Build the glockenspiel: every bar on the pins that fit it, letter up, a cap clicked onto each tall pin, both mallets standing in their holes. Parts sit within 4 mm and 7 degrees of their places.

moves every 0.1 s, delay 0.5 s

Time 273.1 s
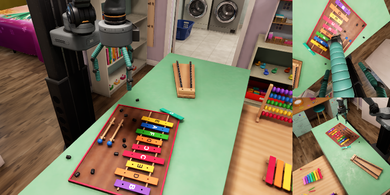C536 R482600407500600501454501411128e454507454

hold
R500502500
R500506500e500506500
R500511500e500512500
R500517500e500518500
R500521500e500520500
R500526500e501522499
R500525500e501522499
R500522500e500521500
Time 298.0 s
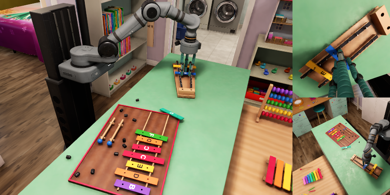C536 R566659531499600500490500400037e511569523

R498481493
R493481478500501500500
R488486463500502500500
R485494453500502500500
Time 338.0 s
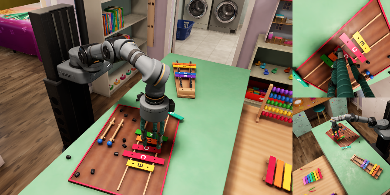C536 R512658387500600499475499403046e477585434

hold
hold
hold
hold
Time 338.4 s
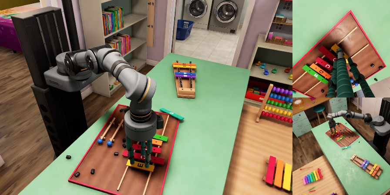C536 R501658367500600500475500403046e466585415

hold
hold
hold
R501500501
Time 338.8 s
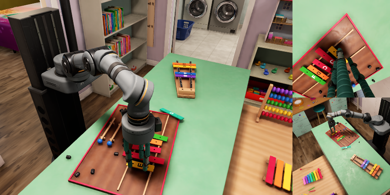C536 R501658366500600500475500403046e465585413

R502499502
R502499502
hold
hold
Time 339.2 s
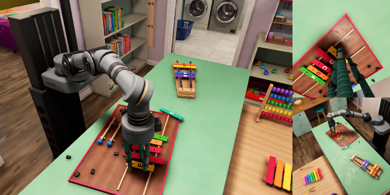C536 R500658366500600500475500403046e465585413

hold
hold
hold
hold
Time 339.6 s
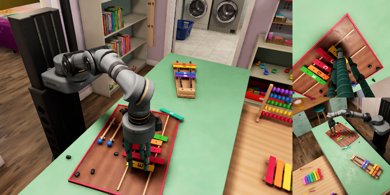C536 R501658366500600500475500403046e466585413

R500501499493501502500
R500502499485501504500
R502501502482500504500
R502501501483500504500
R501503500490500502500
R501505500496500501500
R499505500
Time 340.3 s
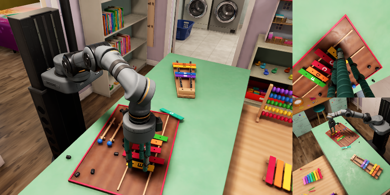C536 R500659365498600493474493404046e466582415

hold
R501501503502500499500
R501501504504500499500
R500504502509500498500
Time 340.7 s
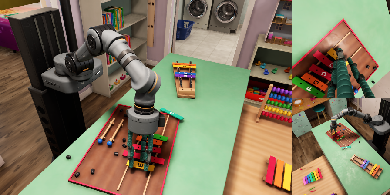C536 R501660366494596474475473407046e468571426

R499506499514500497500
R498507496516500496500
R499507497515500495500
R500504499509500497500
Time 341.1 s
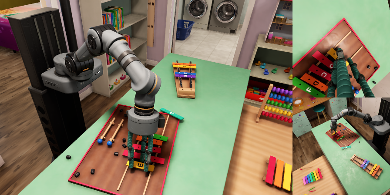C536 R501661367494597475475474407046e468571426

hold
hold
R500500500500500499500
hold
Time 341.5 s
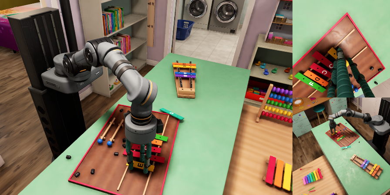C536 R501663366498600494474494404046e467579418

R499500499500500500500
hold
hold
R501500500500500500485
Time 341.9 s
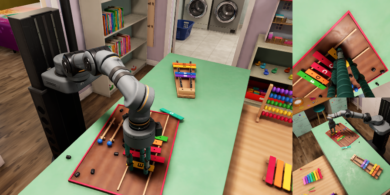C536 R501664366500600500474500403046e466585413

hold
R500500500
hold
hold
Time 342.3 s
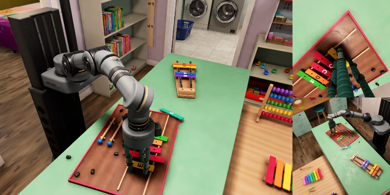C536 R501664366501600500474500403046e465585413

hold
R500498500
R501491502500501500492
R503483507500503500500
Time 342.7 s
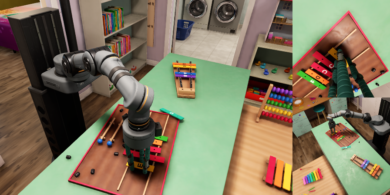C536 R501664366501600500474500403038e466585413

R510481522500508500500
R517485537501514500500
R522490547501517501500
R522494550501518501500
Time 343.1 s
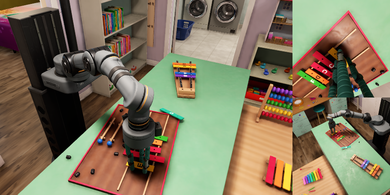C536 R501663366501600500474500404037e465585413

R523497551500519500500
R523497550500519500500
R523497551501518500500
R523498551501518500500
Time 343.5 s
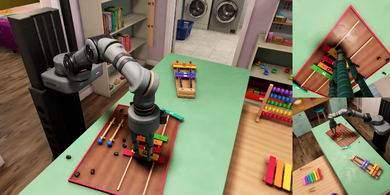C536 R506656377501600500459501409037e467577420

R523498551501519500500
R524497551501519500500
R523498551501519500500
R523498551501518500500
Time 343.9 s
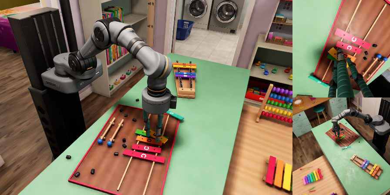C536 R516655399500600499436500423037e472567435

R523498550501518500500
R524497550501519500500
R523497551500519499500
R523497551500518499500
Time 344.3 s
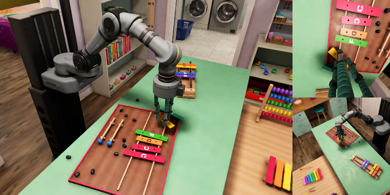C536 R526654421500600500417500444037e478562449

R523497551501518500500
R523498551501519500500
R523499551501519500500
R523498551500518499500
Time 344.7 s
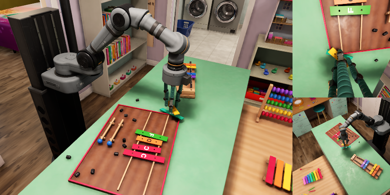C536 R536653442500600501405500469037e484561462

R523497550500518499500
R523498550501519500500
R523499550501519500500
R522499548500517500500
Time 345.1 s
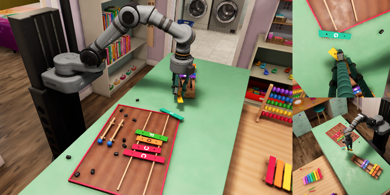C536 R546652464500600501400500496037e490562475

R518501541500514499500
R514503530500514499500
R508503515501529499500
R503501504501545500500
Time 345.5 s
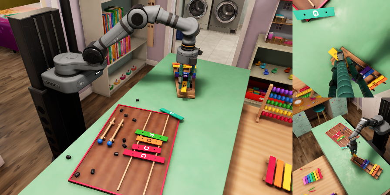C536 R556651486500600501403500524037e497567488

R500500500501553500500
R500500500500555500500
R500500501500555500500
R500500500500551500500
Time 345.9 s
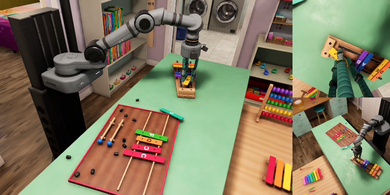C536 R563652502500600500412500547037e504576500

R500499499500532500500
hold
hold
R500500500500500500500
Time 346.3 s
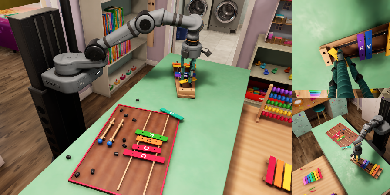C536 R563652502500600500471500596037e504577502

hold
hold
hold
R499502500
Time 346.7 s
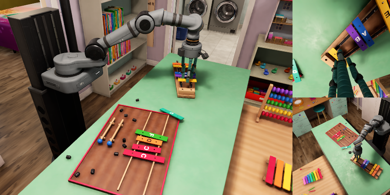C536 R563652502500600500509500600037e504578503

R499504500500501501500
R499505500
R499506500
R499506500
R500505501
R501505500
R500506500
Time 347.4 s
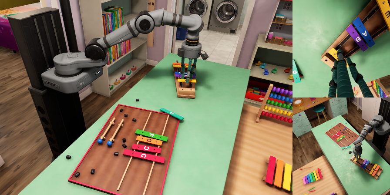C536 R563652502500600500510500599037e505578503

R500506500
R500506500
R500506500
R500504500
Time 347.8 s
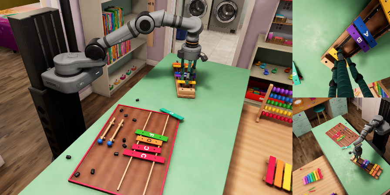C536 R563655502500600500511500599037e505578503

hold
hold
R500500500500500501510
R500500500500500501506
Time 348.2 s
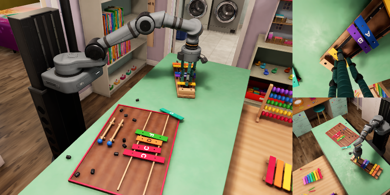C536 R563657502499600500510500599037e505579504

R500500500
hold
R500498500
R500490500
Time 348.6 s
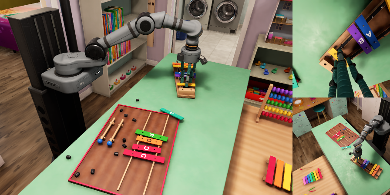C536 R563658502500600500510500599037e505579504

R498483496
R491482482
R484487467500501500500
R479494456
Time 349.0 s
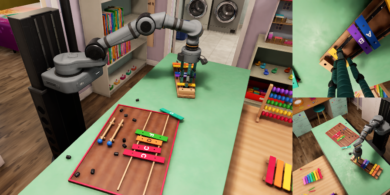C536 R563658502499600500510500599043e506580504

R477499453500501500500
R477501452500501500500
R477501452
R477502451500501500500
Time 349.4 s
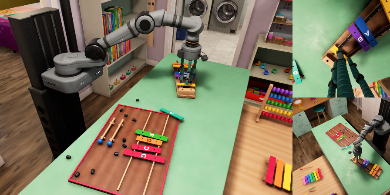C536 R562653499499600500510501599043e504576502

R476502451
R476502452500501501500
R477502452499501501500
R477503452
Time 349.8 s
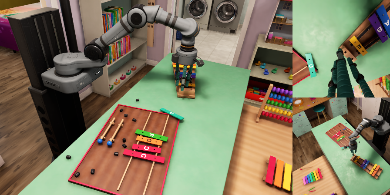C536 R552651480500600500512500599043e496567492

R476502452500501500500
R476501452500502500500
R477502452
R477503452
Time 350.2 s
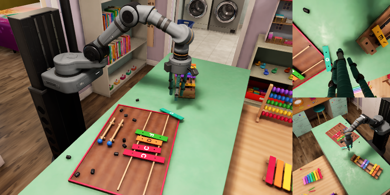C536 R542652459500600501513500599043e490563481

R477503452499501500500
R476502452
R476501452500501500500
R476502452500501500500
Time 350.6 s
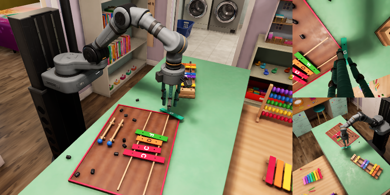C536 R532653439500600500515500599043e485563469

R477503452499501500500
R478503456499501500500
R481503461500501500500
R487506473
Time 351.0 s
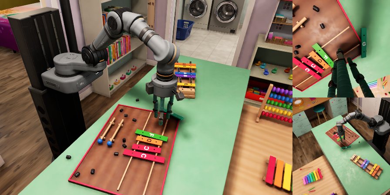C536 R522654418500600500516500599043e480564456

R494509485
R499506496
hold
hold
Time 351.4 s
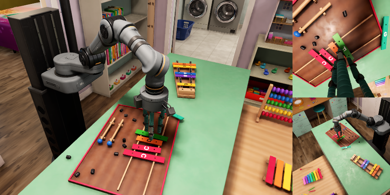C536 R511655398499600500517500598043e475568442

hold
hold
R500500500
hold
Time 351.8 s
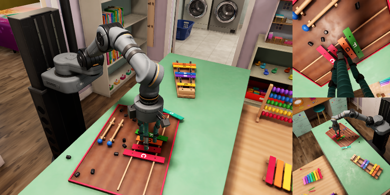C536 R508658390499600501518499598043e474571435

hold
R500492499500501500503
R499486497
R495492486499503500500
R492503475499505500500
R493510477500504500500
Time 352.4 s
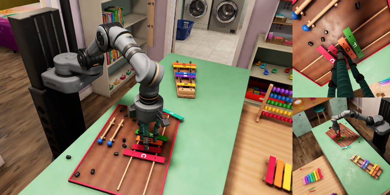C536 R508658390500600500518500598043e474571436

R496511485500503500500
R498506494
hold
R500500500
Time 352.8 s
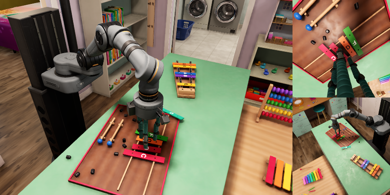C536 R507654388499600499520501598046e473571434

hold
hold
hold
hold
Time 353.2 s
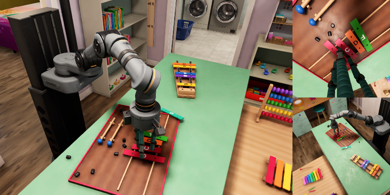C536 R505658381499600500525501597046e472576429

R500501500496500501500
R500502500492500502500
R501502500487500503500
R500503499484500504500
R501503500485500504500
R501503500487500504500
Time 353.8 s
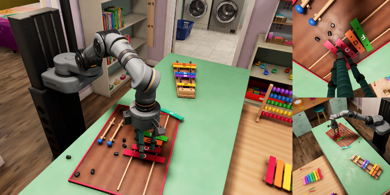C536 R505658381499600499525501597046e472575429

R500504499
R500505499497500501500
R499505499
R500503501
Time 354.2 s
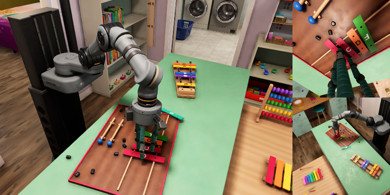C536 R505659380496598482525518595046e475571439

R501501504502500500500
R501501505505500499500
R500503502510500498500
R499504499515500496500
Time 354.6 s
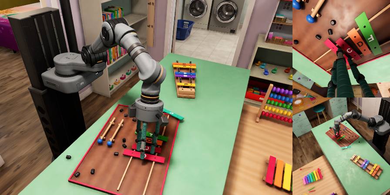C536 R505661380492595471524530592046e477570445

R499505497518500495500
R499504497518500495500
R500503499511499497500
R501501500504499498500
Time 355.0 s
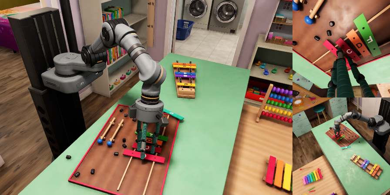C536 R505662382493596473524528593046e477570444

hold
hold
hold
hold
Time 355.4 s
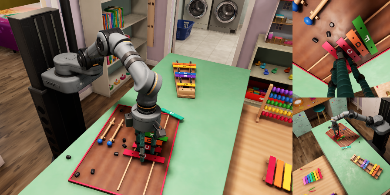C536 R505663381498600497525504597046e474576430

R500500500500500500484
hold
hold
hold
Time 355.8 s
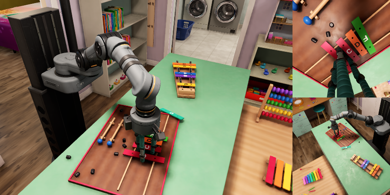C536 R505664381500600500524500597046e473578428

hold
hold
R500496501
R500488503
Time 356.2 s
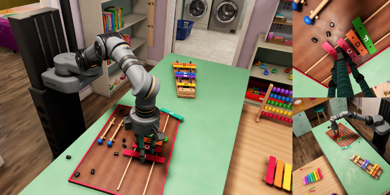C536 R505664381500600500524500597040e473578428

R502482511
R506482527500499500500
R510486541
R511491549500498501500
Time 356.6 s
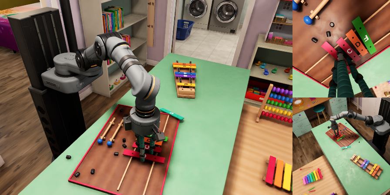C536 R505664381500600500524500597037e473578428

R511495551
R510497552501498501500
R511497552501498500500
R511497552500498500500
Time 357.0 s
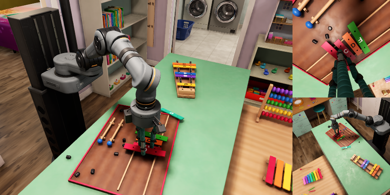C536 R506658386500600500524500597037e473572433

R511497552
R511497552501498501500
R511497552
R511497552501498500500
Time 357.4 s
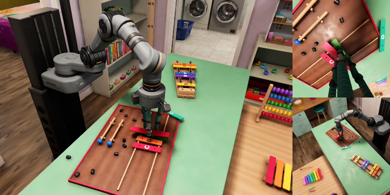C536 R511655408500600500521500598037e475563450

R511497553500498500500
R512497552500498500500
R512498552501498500500
R511498552501498500500
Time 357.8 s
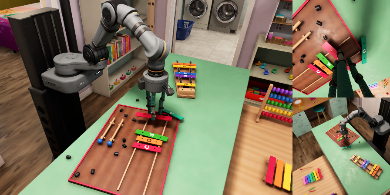C536 R516654430500600499519501598037e476557466

R511497553500498500500
R511496553500498500500
R511497551501498500500
R511498548501498500500
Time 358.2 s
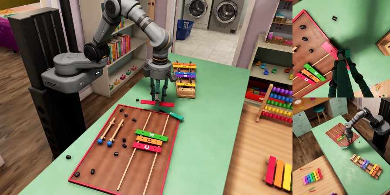C536 R521653453500600499516501599037e476554481

R509500541
R506502529
R503502516
R501501506
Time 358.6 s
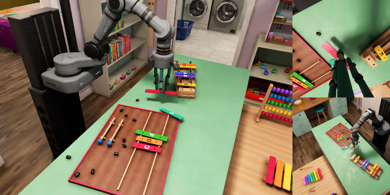C536 R525651475500600499513501599037e476553495

hold
R500499500500499500500
hold
hold
